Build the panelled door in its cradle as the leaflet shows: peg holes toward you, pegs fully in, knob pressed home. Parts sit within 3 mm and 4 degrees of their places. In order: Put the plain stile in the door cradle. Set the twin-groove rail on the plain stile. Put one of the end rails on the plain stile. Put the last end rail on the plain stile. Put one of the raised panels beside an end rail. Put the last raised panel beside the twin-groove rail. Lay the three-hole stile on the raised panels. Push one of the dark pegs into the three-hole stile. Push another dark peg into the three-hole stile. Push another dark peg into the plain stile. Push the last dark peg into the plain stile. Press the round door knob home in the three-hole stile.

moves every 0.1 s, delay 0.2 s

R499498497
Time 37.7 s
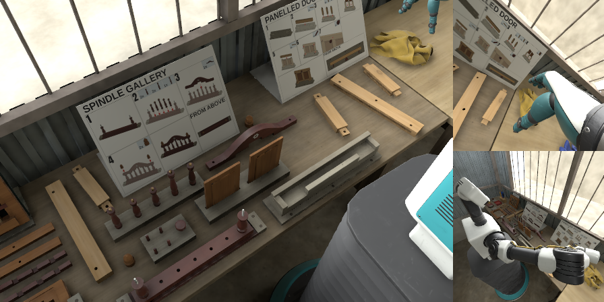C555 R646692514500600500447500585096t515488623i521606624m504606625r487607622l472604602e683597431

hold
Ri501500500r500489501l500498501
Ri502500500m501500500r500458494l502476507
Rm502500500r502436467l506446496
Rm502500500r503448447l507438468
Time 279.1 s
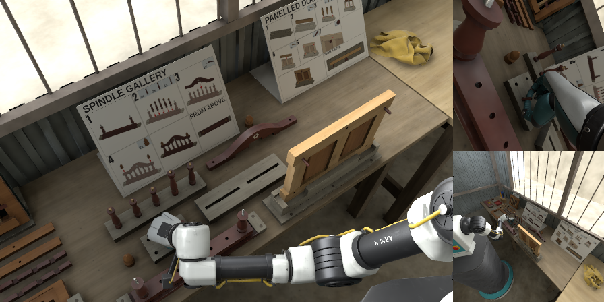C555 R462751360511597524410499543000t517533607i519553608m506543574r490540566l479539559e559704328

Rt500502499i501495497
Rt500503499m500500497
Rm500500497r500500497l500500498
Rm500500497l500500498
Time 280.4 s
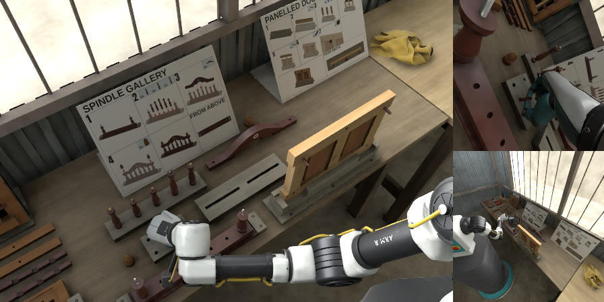C555 R462747360511597524410499543000t517535606i519553608m506544567r490541559l478541554e559704329

R511467508509505505500
R519463515515509508500
R529459522522511510500
R538459525526512510500
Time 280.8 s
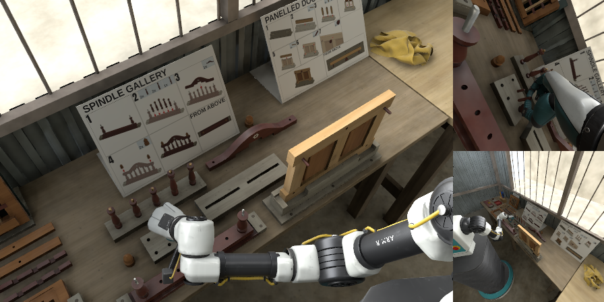C555 R466735364506594534413488548000t517535606i519553608m506544567r490541559l478541554e563706329

R545461525529510509500
R550463523531509508500
R553468518532506506500
R556474513532504504500
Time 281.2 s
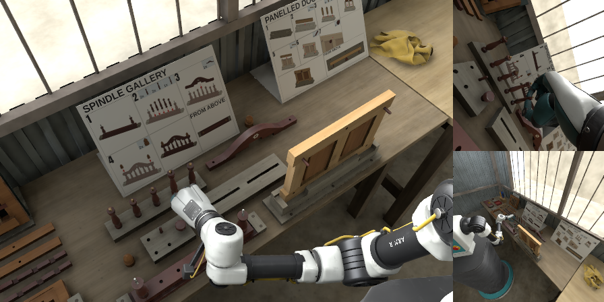C555 R483719376502575566424458550000t517535606i519553608m506544567r490541559l478541554e578710331

R559484505532501502500
R562494498532497500500
R563508491531493497500
R563520488530491494500
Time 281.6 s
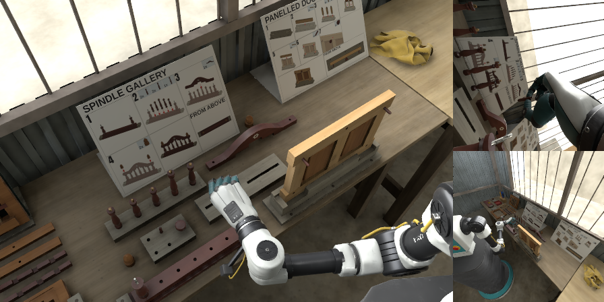C555 R507711380500539592427437527000t517535606i519553608m506544567r490541559l478541554e604709337

R562531486528488491500
R559535487526486489500
R557539491524484487500
R553538497522484486500
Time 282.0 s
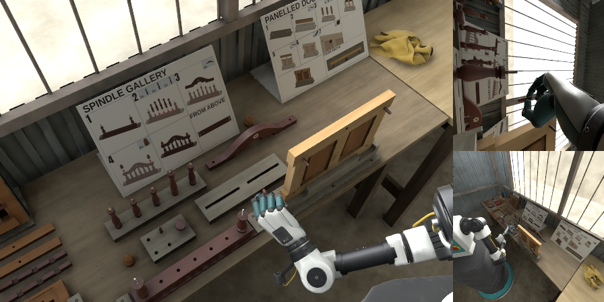C555 R531720375486502599420441490000t517535606i519553608m506544567r490541559l478541554e629699344

R545535506519485485500
R535530514516486486500
R522522516511490490500
R514514514508493493500
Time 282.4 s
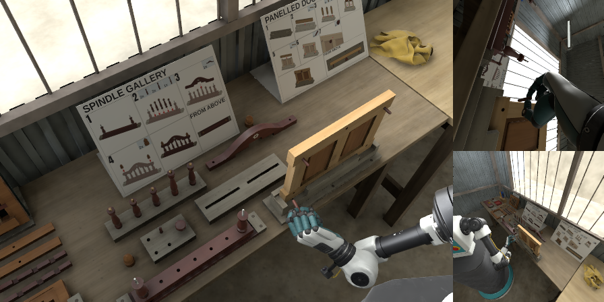C555 R549733377464480591416464459000t517535606i519553608m506544567r490541559l478541554e638690353

R506506508504497496500
Rt501501500r500501499
hold
hold
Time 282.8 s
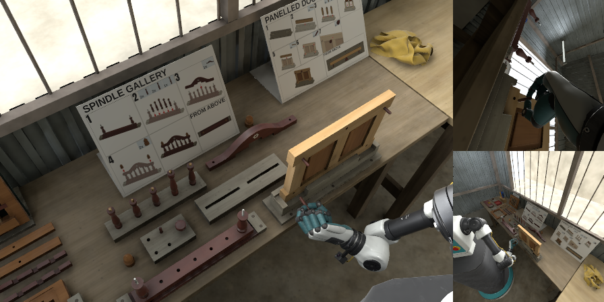C555 R553737381457476587417472451000t517535606i519553608m506544567r490541559l478541554e637687357

hold
hold
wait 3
R497499498
hold
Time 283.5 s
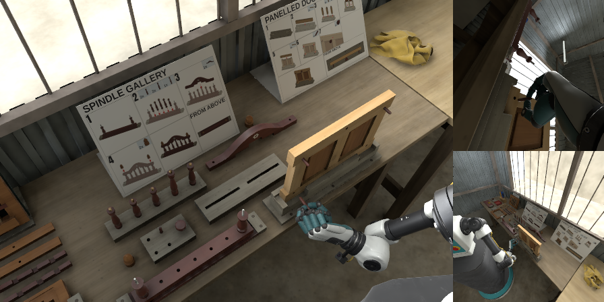C555 R553737381457476587417472451000t518534607i519552608m506544567r490542559l478541554e637687357

hold
hold
R497499503500496500500
R494499506499492499500
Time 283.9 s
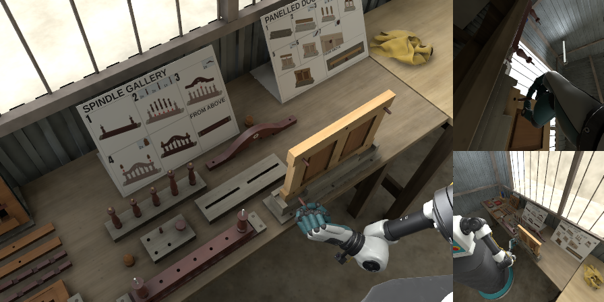C555 R552737380457476587417472451000t518534607i519552608m506544567r490542559l478541554e637688357

R494499507499491499500
R495499505500493499500
R496498502500496500500
hold
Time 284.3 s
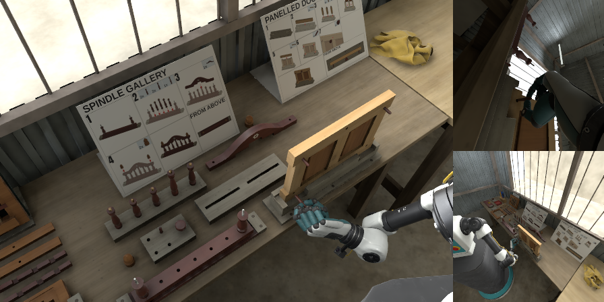C555 R550737383448477582422473443000t518534607i519552608m506544567r490542559l478541554e636685362

hold
hold
R500499499
hold
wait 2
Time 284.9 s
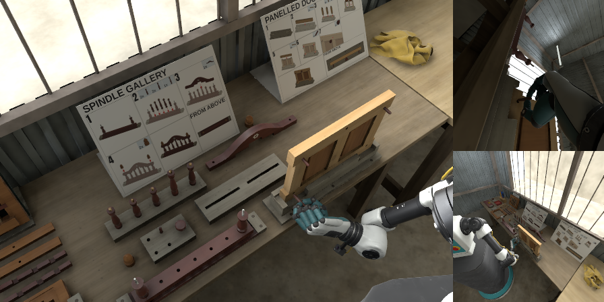C555 R550737383447478582423472442000t518534607i519552608m506544567r490542559l478541554e635685362

R499498500498503504500
R498497500496505507500
R498497500496505505500
R497497501
hold
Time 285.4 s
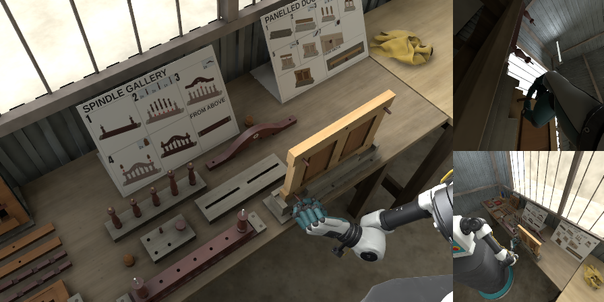C555 R550737384452478585423466447000t518534607i519552608m506544567r490542559l478541554e635687360

R497498501
R498498501
R498498501
R498499501
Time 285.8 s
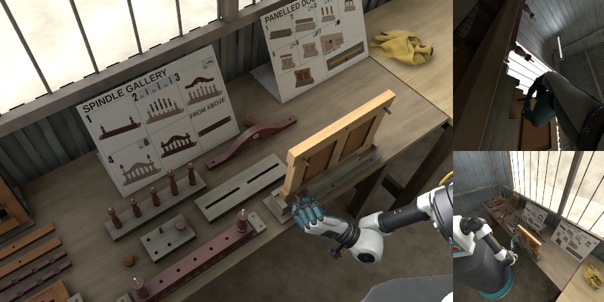C555 R549736384453478585422465448000t518534607i519552608m506544567r490542559l478541554e634687360

hold
hold
hold
hold
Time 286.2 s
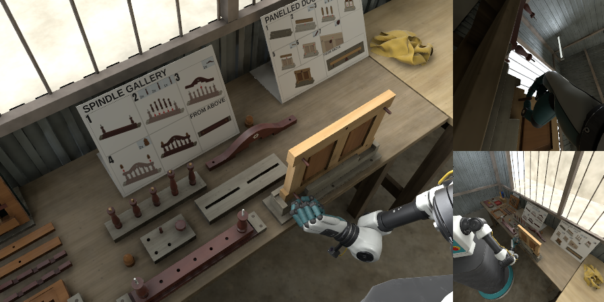C555 R549736385453478585422465448000t518534607i519552608m506544567r490542559l478541554e634687361

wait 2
R498499501
R497499503
R495499505
R495499506
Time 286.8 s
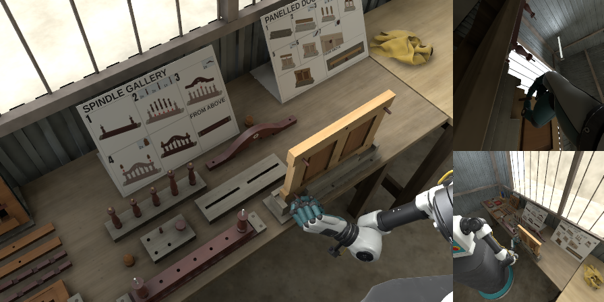C555 R548736386453478585422465448000t518534607i519552608m506544567r490542559l478541554e633688361

R496498506
R496498505
R497499503
R498499502
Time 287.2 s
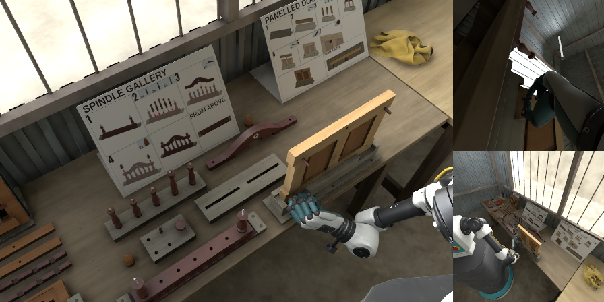C555 R547736388453478585422465448000t518534607i519552608m506544567r490542559l478541554e632687363

R498499501
hold
hold
hold
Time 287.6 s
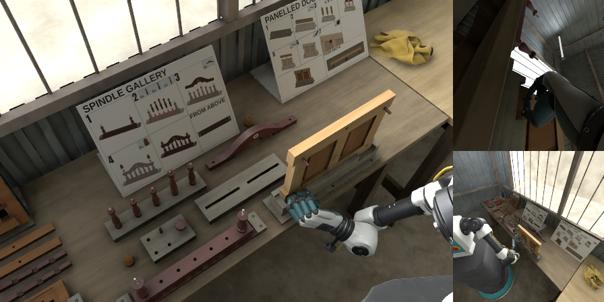C555 R546736389453478585422465448000t518534607i520552607m506544567r490542559l478541554e632688363

hold
Rt500501499i500498499
Rt501500500i500500501
Rt500498500i500502500
Rt500495501i500504500
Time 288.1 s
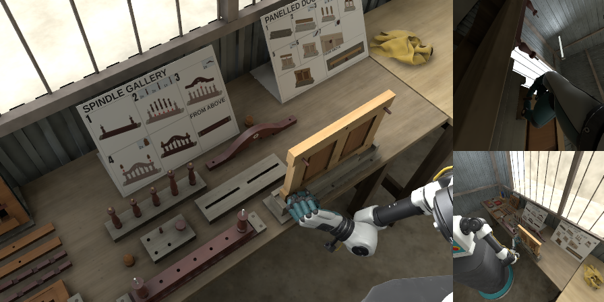C555 R546736389453478585422465448000t518534607i519552607m506544567r490542559l478541554e632688363

Rt500493501i499510499m500500502r500500502l500500501
Rt500495501m500499505r500500503l501498503
Rt500496500m500499505r500500504l500499504
Rt499496499m500499505l500500502
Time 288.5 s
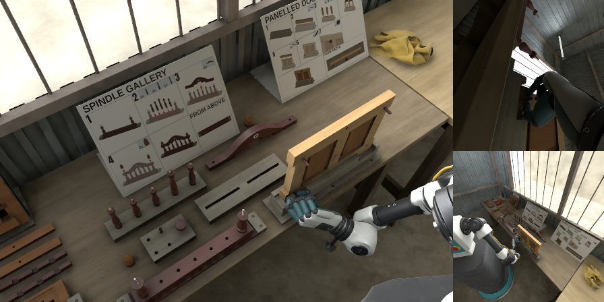C555 R546736389453478585422465448006t518531607i519559607m506544568r490542559l478541554e631688363

Rm500500503r500500502l500500502
Rr500500502l501499502
Ri499499501
Rm500500501r500500502
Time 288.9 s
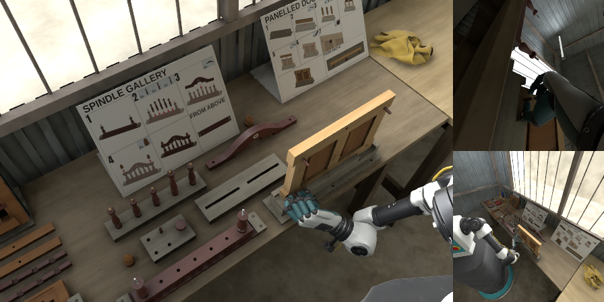C555 R546736389453478585422465448008t518530605i518563607m506543573r490541563l478540558e631688363

R502499498t499495502r500499501l500500501
R505499495r500499501
R509499489r500499501
R513499481t499496501
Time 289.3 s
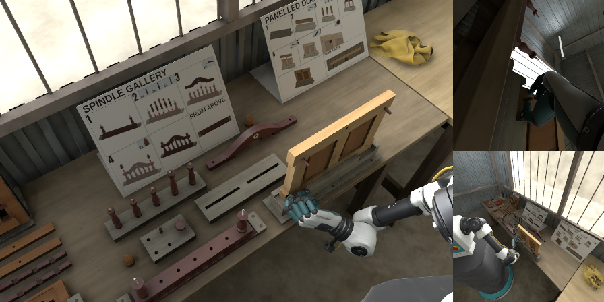C555 R546736389453478586422465448008t518530605i518563608m506543574r490541565l479539559e632688362

R515499475t500502500
R516498473t500505500
R514498476
R511499481
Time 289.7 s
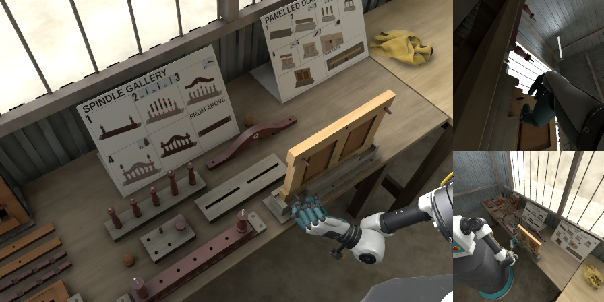C555 R552736381453478586422465448011t517527607i518563608m506543574r490540566l478539560e637687357

R506499489t500502500
R502499495
hold
hold
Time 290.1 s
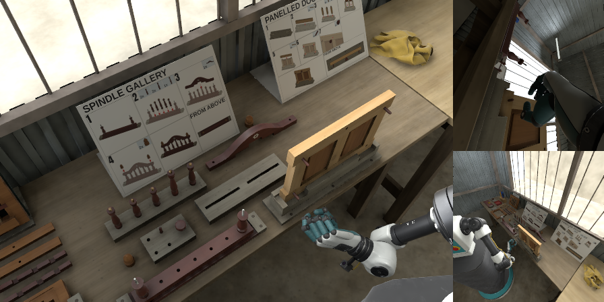C555 R556736375453478585422465448007t517531607i518563608m506543574r490540566l478539560e640687354

hold
R486489501496504506500t500496500i499503500
R471478503492508512500
R456468505487512518500
R450464508484515520500i500501499
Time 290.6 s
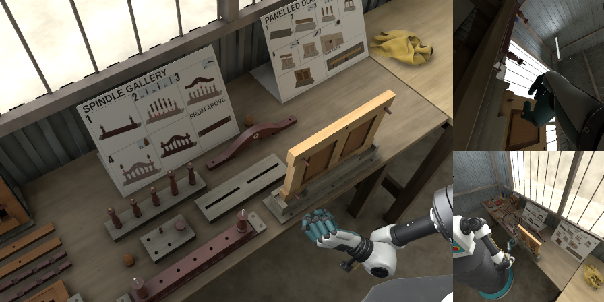C555 R553734375457479588422459452009t517530607i518564608m506543574r490540566l478539560e638689353

R446461512483516521500
R445461516482517520500
R443463519480517518500
R442466521478516516500
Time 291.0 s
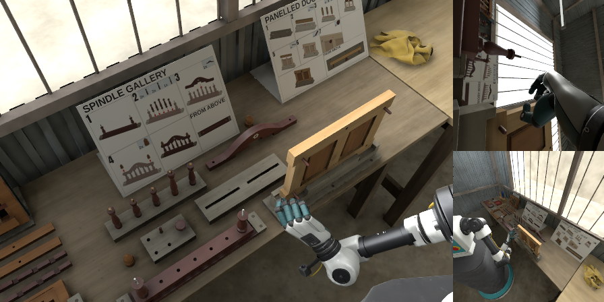C555 R534720380481491598431431480012t517528607i517566608m506543574r490540566l478539560e624699349

R440473519476515512500
R439482515474514509500
R439497506471512505500
R440509497469509503500
